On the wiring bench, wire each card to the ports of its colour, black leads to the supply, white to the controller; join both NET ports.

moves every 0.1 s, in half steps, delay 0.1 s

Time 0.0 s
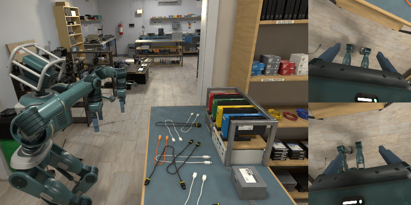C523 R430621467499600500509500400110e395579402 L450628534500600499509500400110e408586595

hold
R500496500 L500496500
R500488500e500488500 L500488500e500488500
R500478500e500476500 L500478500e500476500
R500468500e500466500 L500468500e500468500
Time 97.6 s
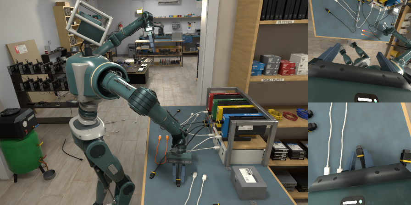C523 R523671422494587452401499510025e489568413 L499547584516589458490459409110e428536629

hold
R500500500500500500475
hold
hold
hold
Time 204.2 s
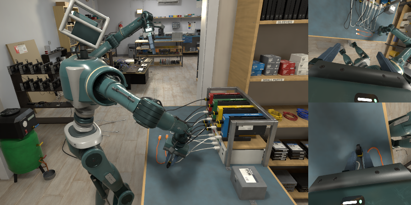C523 R514670451469595508409468525022e494572399 L499547566516590458490459409110e428536610

hold
hold
R500500500500500500478
hold
hold
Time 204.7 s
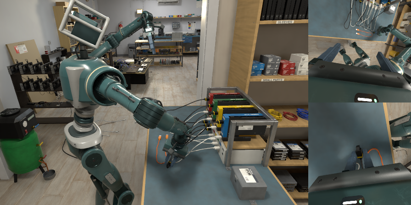C523 R513671451469595508409468525021e495573399 L499547566516589458490459409110e428536610

hold
hold
hold
R499486504 L500520503498496506460
R495468512500496500500 L500544506491490513460
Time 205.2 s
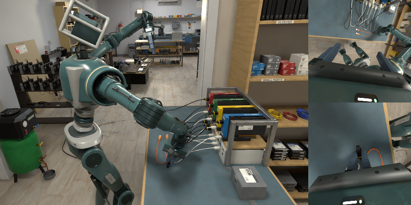C523 R513671451469595508409468525013e495573399 L499547566516589458490459409110e428536610

R492448522498476499500 L502570510485484524460
R488434532497456497500 L502588513481478531460
R489438541497444495500 L501592511479474537460
R490448549497440495500 L499590510476472540460e505552515
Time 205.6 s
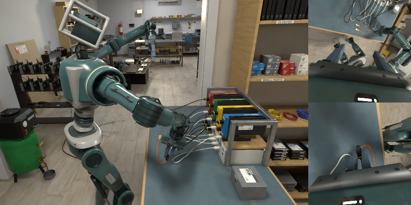C523 R512660456469595502405469508013e494571399 L499562568506587451509450414081e430545614

R490458552497440495500 L501584508476472540460
R490466555497442495500e543522542 L502580510476470540467
R492474556498440493500e545522549 L504578508475470542500
R493480557500440494500e544522550 L504576508475472542500
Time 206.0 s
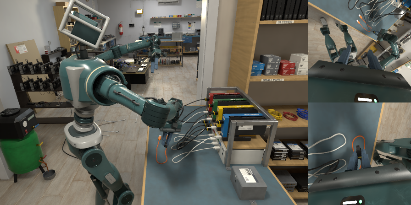C523 R509650467477596487410473465013e502576406 L499581570493576435543444429045e431557617

R492484559500440494500 L504574508476472540500
R493486557501440493500 L505572507476470540500
R490488558502438494500 L505576507477470543500
R490488558502440494500 L506576508477470543500
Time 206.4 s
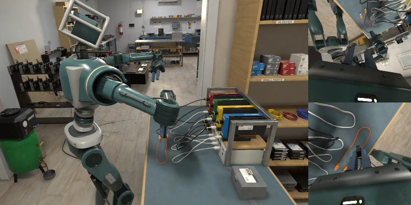C523 R508646480490597479435478428013e511581417 L500598572487559420574452453030e432570617

R492488556504440493500 L508576509476470540500
R493488554505440494500 L508578509478472539500
R493488557505440497500e523500551 L509584502478472539500
R493490557505438497500 L511588491478472539500
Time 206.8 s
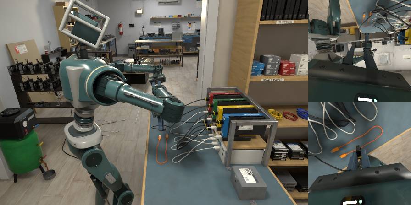C523 R506643493505598481474482405013e517584429 L502615574491539408594473479030e433584615

R493490557505440497500 L510584467480474536500
R495492559507440495500 L508574444483478530500
R498492558508438496500 L505548441490488515500
R496494557507438498500 L503524453e500512494
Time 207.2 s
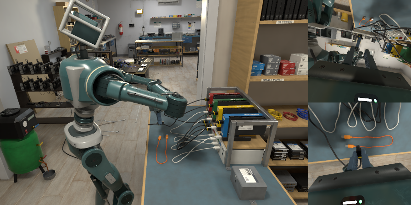C523 R505642504514598488514486402013e521584440 L504632569500523403600496499030e433598609

R496494560506440500500 L502508470500500500500
R497494563506440500500 L500502487
R499496562507440501500e507492529 L500500497
R499498562507438501500e505492528
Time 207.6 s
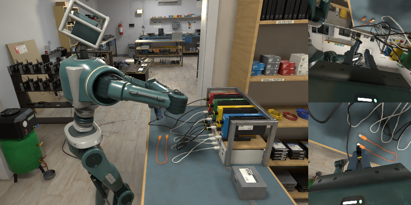C523 R504640519517598502562491422013e523584448 L504637560502520402600501502030e433600608

R501498564507438501500e504496529 L500500500
R501498567507440504500e503496534
R502498572506440505500
R502498575506440502500
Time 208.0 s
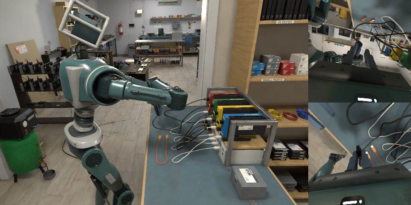C523 R504640532513598513588495454013e524583455 L504637559502520402600501502030e433600608

R503498568506448502500
R502498557505460504500
R500498537503476503500
R500500516500488500500
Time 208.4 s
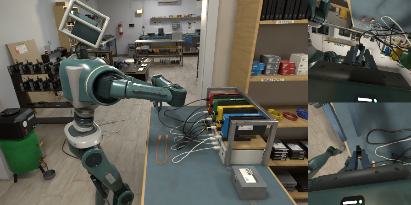C523 R505640549501598521600500497013e524583465 L504637560502520402600501502030e433600608

R499500504
hold
hold
hold
hold
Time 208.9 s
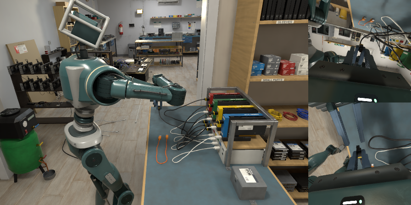C523 R505639551500598521600500502013e524583467 L504637560502520402600500502030e433600608

L506496487
L509494477500502500500
L507496477
L502500486
